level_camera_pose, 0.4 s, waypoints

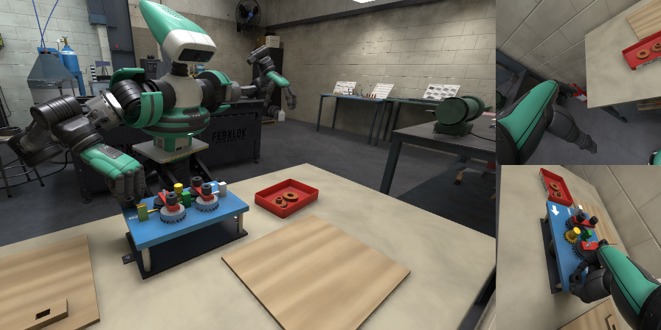R -260 280 478, 0 100 0, 100 0 -7, 8, tips 15 30 124, 16 62 125, 6 44 69, -9 40 61, -21 40 55. L 130 131 1027, 1 100 0, -84 1 54, 96, tips 15 12 123, 21 -106 124, 4 -106 125, -13 -107 122, -28 -104 102. Base. Camera 383, 1 36 93, 100 -3 0
R435570370500600500600500493008t500500500i500500500m500500500r500500500l500500500 L533533507501600500416501554096t500500500i500500500m500500500r500500500l500500500 B500500500

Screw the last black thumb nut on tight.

R435569370500600500600500493000t502521493i503482493m500500496r500501496l500500497
